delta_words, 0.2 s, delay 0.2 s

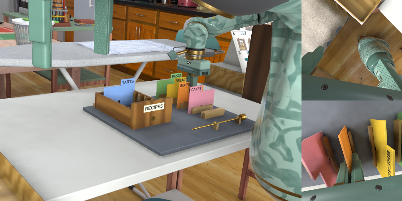R 162 348 1256, 1 100 0, -62 1 78, 3. L -87 87 474, 0 100 0, 43 0 90, 110. Base. Camera 407, 2 29 96, 100 -7 0

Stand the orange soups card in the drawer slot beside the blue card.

R left 1 up 46 near 1 tipaway 0 close 3 L right 0 B500500500
